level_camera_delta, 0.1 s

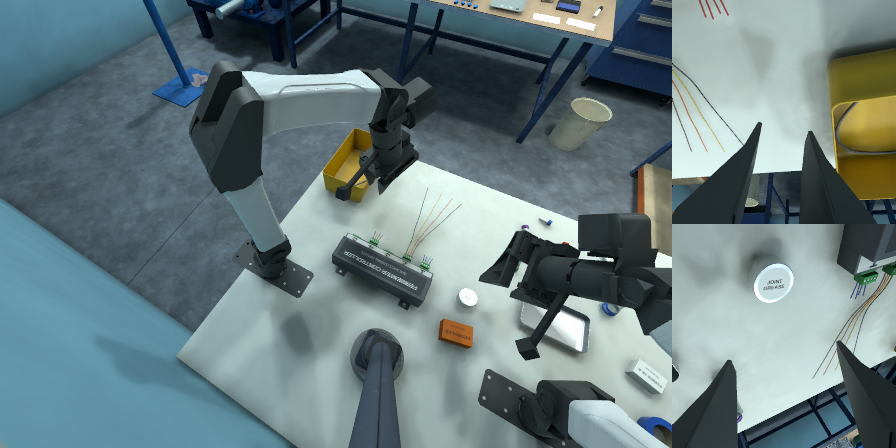R 320 534 186, -19 85 49, -88 -37 29, 75. L 94 518 425, 22 95 20, -61 -2 79, 33. Camera 631, 0 85 53, 100 0 0

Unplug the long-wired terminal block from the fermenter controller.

R500500500 L522508458503487498500
